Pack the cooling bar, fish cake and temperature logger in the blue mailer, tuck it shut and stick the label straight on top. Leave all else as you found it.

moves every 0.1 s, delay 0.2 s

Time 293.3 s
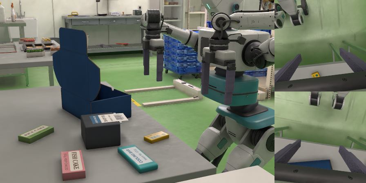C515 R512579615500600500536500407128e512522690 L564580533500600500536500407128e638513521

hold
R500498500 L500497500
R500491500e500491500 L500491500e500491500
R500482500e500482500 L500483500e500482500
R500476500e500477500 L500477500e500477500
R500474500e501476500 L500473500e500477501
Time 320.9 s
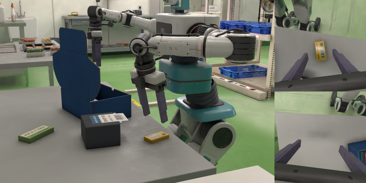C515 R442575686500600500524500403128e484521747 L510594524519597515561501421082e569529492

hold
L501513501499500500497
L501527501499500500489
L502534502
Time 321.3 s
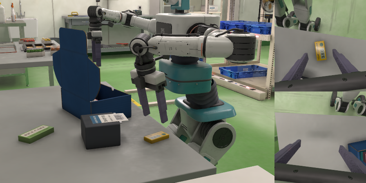C515 R442575686500600500524500403128e484521747 L510596524519597515561500421082e569529492

L502534502500500500480
L502528501
L501519501
L501510501
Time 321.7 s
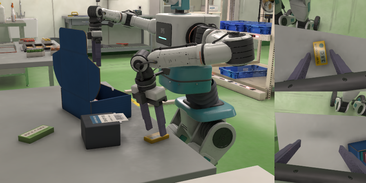C515 R442575686500600500524500403128e484521747 L511610525520597515561500421062e567531492

L500503500
hold
L500499500499500500478
hold
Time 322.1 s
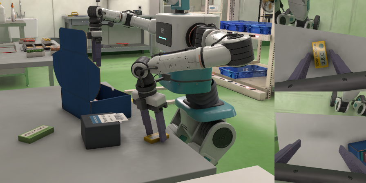C515 R442575686500600500524500403128e484521747 L511613525520597515561500421062e567531492

hold
hold
hold
hold
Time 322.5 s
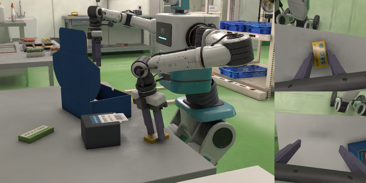C515 R442575686500600500524500403128e484521747 L511613525520597514561499421043e567531492

hold
L500500500501500500496
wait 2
L500487500
L499473502500502500500
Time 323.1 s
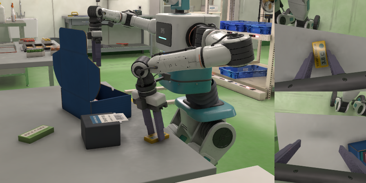C515 R442575686500600500524500403128e484521747 L511613525520597515561500421043e567531492

L497463511500508500500e494491500
L495458522500515500500e482487500
L493460530500521500500e472483500
L493467532500523499500e466484501
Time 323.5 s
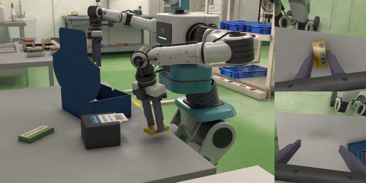C515 R442575686500600500524500403128e484520747 L510600528520597513554500416043e564528492

L494476525500518499500
L496484518500513500500
L496488514501510500500
L494489515501510500500
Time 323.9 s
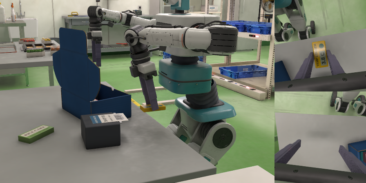C515 R442576686500600500524500403128e484521747 L508588539523597506530499405043e554523492

L485488523500515500500
L474488533500521500500
L464492539500523500500e438481526
L458497541500523500500
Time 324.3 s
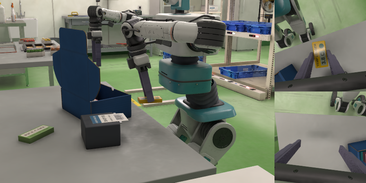C515 R442575686500600500524500403128e484521746 L503582549524597501507499400043e537517497

L456499541500523500500
L456499541501523501500
L455499540501524501500
L455499540501524501500e458497548
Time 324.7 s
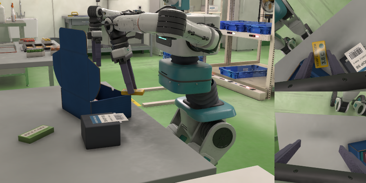C515 R442575686500600500524500403128e484521746 L487581564524597493476499403043e516512509

L454499541501523501500e463498551
L454499540500523502500e468500553
L455500539500523502500e473502554
L458499536500522501500
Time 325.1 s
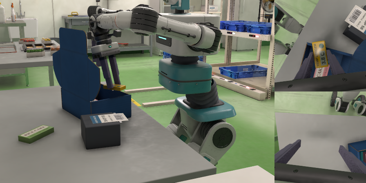C515 R442575686500600500524500403128e484521746 L468580583521597486444500417043e497511531

L467499528500517501500
L476500519500512501500
L487500508
hold
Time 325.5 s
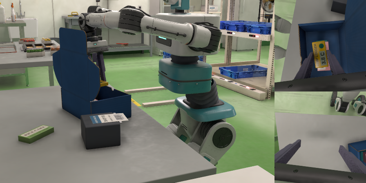C515 R442576686500600500524500403128e484521747 L451580600515597479420500440043e487513556

L499500499501500501500
hold
L500501500
L500510499
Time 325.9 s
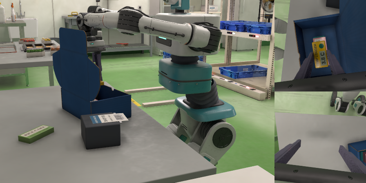C515 R442575686500600500524500403128e484521747 L448580601513597480418499443043e487514557

L499520499
L499531499
L499536500e498516499
L499532499e498514500
